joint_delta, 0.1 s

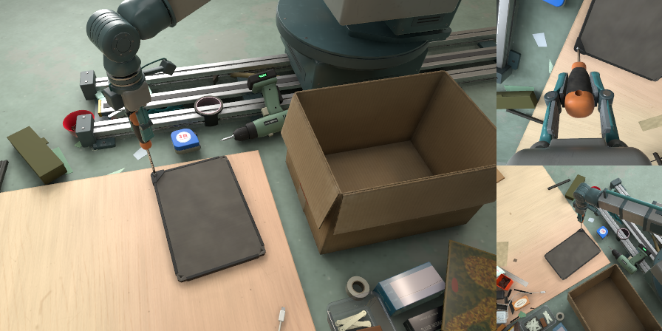R joints -27 78 92 92 0 -77 -4, 610 289 190, 0 1 -100, -52 86 1, 31. Torso joints 66. Base. Camera 513 907 785, -14 -61 -78, -98 22 1

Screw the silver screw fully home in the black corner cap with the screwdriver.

R500495501501498506829494 B500500500
